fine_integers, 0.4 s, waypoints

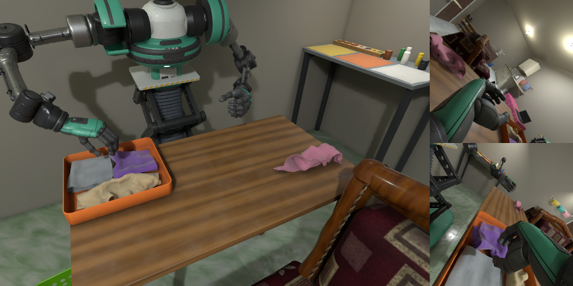R 434 -336 85, 5 20 -98, 18 96 20, 29, tips 15 25 124, 21 69 125, 4 69 125, -13 69 122, -28 71 109. L 450 69 164, 26 -96 9, -97 -26 1, 26, tips 15 -26 124, 21 -67 125, 4 -67 125, -13 -68 121, -28 -69 109. Base. Camera 1140 -333 541, -73 38 -56, 46 89 1
43392,-33633,8526,2838,30845,3181,2882,1474,2491,12422,2092,6867,12517,401,6879,12544,-1252,6929,12193,-2780,7111,10923,45028,6887,16433,13258,-10044,14454,2565,1500,-2641,12421,2116,-6713,12529,400,-6698,12504,-1271,-6755,12149,-2783,-6929,10947,0,0,0

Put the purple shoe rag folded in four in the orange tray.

43213,-33865,9285,2637,30961,2614,3056,1480,2274,12424,2091,7039,12517,402,7042,12543,-1250,7134,12192,-2779,7344,10924,45037,6896,16422,13261,-10042,14451,2522,1511,-2620,12423,2111,-6666,12529,403,-6706,12501,-1268,-6762,12146,-2778,-6949,10948,3,-3,-1
